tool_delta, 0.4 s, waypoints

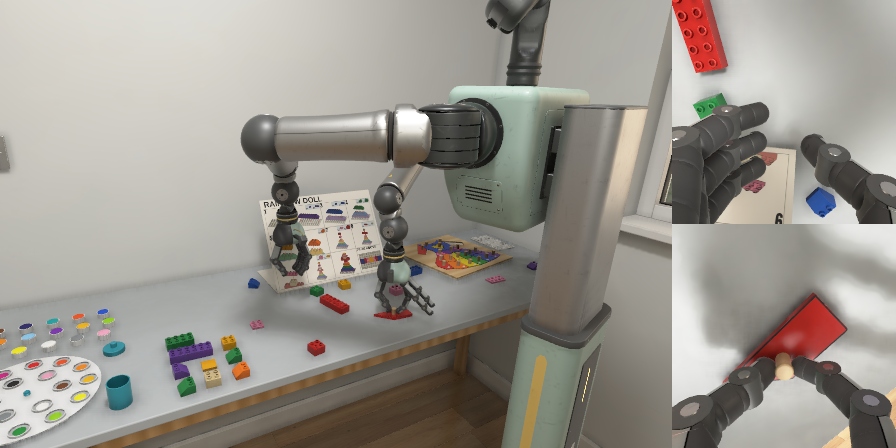R 179 580 1074, 7 100 -2, 95 -7 -30, 9, tips 0 -14 145, 23 102 129, 0 13 147, -23 102 130. L -117 498 1139, 6 100 3, -87 7 -49, 24, tips 0 22 145, 23 -20 146, 0 -20 147, -23 -20 147. Base. Camera 608, 1 30 95, 100 -3 0

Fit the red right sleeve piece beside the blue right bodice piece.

R500500496500500500491t500506498i500494505m500491497r500493506 L500500500500500500501t500500500i500500500m500500500r500501500 B500500500
